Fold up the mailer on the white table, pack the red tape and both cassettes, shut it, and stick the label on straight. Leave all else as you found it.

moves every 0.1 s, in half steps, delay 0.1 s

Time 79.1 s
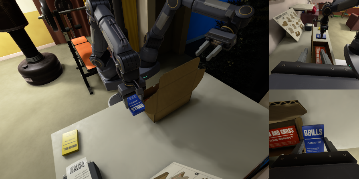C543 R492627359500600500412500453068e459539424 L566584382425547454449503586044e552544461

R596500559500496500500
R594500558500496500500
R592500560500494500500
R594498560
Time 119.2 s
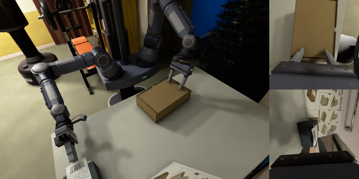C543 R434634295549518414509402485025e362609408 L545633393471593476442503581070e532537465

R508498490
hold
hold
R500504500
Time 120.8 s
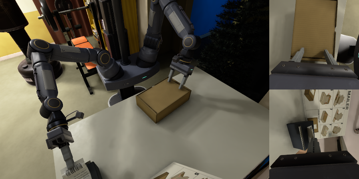C543 R438622288545543421521410463000e381572402 L545633393471593476442503581070e532537465

R514444480526500514500
R512442483526500514500
R509442487522500513500
R506456492519500512500
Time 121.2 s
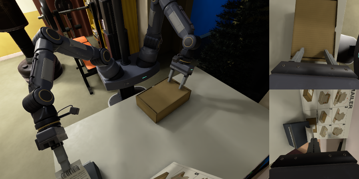C543 R441611283540561431530421447000e400559399 L545633393471593476442503581070e532537465

R503474495512502507500
R502490500
hold
hold
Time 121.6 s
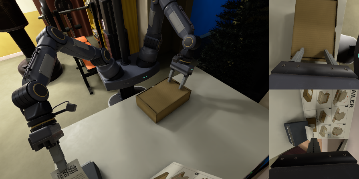C543 R441606282536567436533426441000e406558397 L545633393471593476442503581070e532537465

hold
R502498501
R508498506
R519498518500498500500
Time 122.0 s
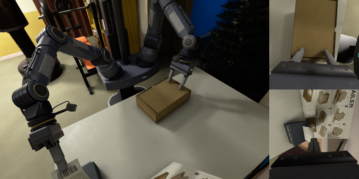C543 R441606282536567435533426441000e406558397 L545633393471593476442503581070e532537465

R533496535
R555496557500498500500
R569496574500498502500
R577494582502496501500
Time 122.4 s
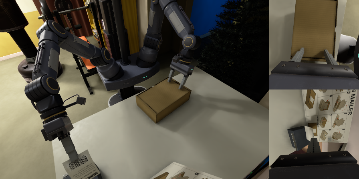C543 R450606290537567436533426442000e407553401 L545633393471593476442503581070e532537465

R578494584502496501500
R579496582
R579496582500496502500
R580496584
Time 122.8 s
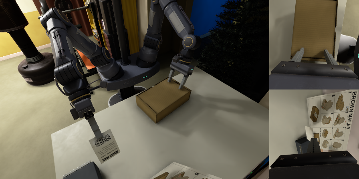C543 R466605307538568437535427442000e411545411 L545633393471593476442503581070e532537465

R577496582502496500500
R580498584502496500500
R580500584502496501500
R579500582
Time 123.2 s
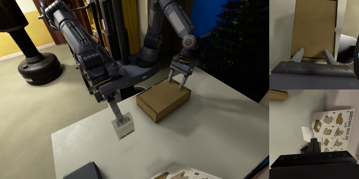C543 R482605324539569439537427442000e415539419 L545633393471592476442503581070e532537465

R577500580502498500500
R579502582502496500500
R579504582
R580504584502498501500
